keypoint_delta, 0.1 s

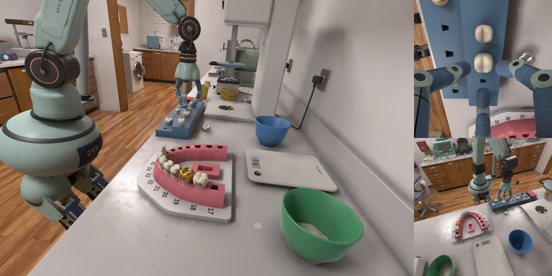R -63 224 764, 0 100 0, 80 0 -60, 34, tips 0 -25 146, 22 13 147, -22 13 146. Base. Camera 326, 3 43 90, 100 -7 0

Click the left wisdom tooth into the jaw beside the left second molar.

R501502500496501502503501497t500501500i500500500m500500500
